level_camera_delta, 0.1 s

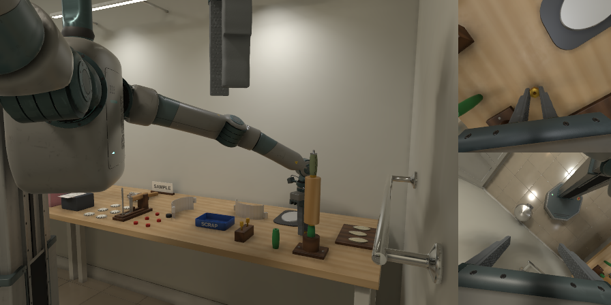R -3 -37 376, 0 100 0, -14 0 99, 128. L 300 465 1282, 0 100 0, 78 0 63, 23. Base. Camera 491, 0 11 99, 100 0 0

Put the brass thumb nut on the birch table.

R500500500 L501512500500500500477 B500500500
